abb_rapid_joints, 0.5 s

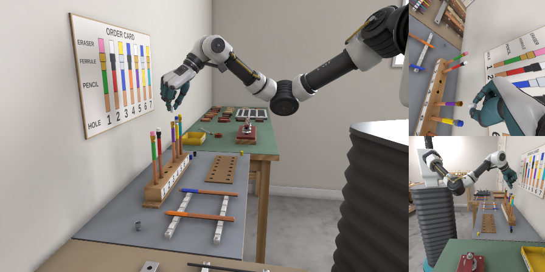R joints 31 45 100 50 -85 -35, 539 -453 1124, 23 -31 -92, 80 59 0, 2, tips 15 34 124, 16 58 125, 7 44 71, -10 40 63, -22 39 57. Torso joints 439. Base. Camera 612 414 1254, -20 -95 -26, -98 21 -1
MoveAbsJ [30.7,45.0,99.6,50.2,-84.7,-35.5], vmax, fine, tool0;
g_MoveTo 1.9;
Set_thumb [14.7,33.8,124.0];
Set_index [15.8,57.8,125.3];
Set_middle [6.5,43.5,70.8];
Set_ring [-10.1,40.3,62.8];
Set_little [-21.7,39.0,57.4];
Set_torso [438.8];
Set_base [0.0,0.0,0.0];

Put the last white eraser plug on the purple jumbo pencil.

MoveAbsJ [28.9,45.0,100.4,50.9,-83.2,-35.4], vmax, fine, tool0;
g_MoveTo 0.4;
Set_thumb [15.9,36.2,123.7];
Set_index [16.5,55.1,125.5];
Set_middle [6.5,43.4,70.6];
Set_ring [-10.2,40.4,62.6];
Set_little [-20.7,40.0,56.4];
